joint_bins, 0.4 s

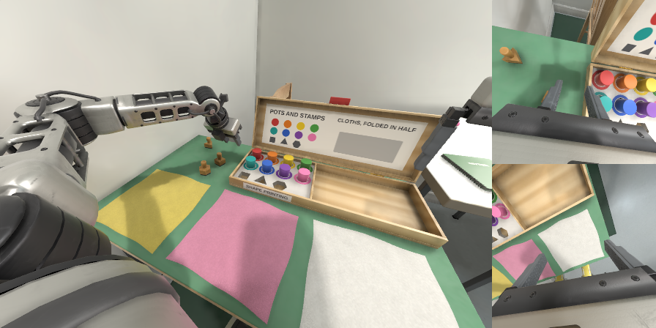R joints 124 27 -102 85 -61 97 -123, 452 -112 249, 0 0 -100, 0 -100 0, 110. L joints 101 75 -101 100 -108 62 39, 530 420 106, 55 9 -83, 16 -99 0, 44. Torso joints 233. Base. Head 36 36. Camera 111 51 401, 65 48 -59, 59 -81 0

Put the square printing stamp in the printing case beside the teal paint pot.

128 128 128 128 128 128 128 255 119 151 127 123 149 120 81 102 128 128 128 128 128 128
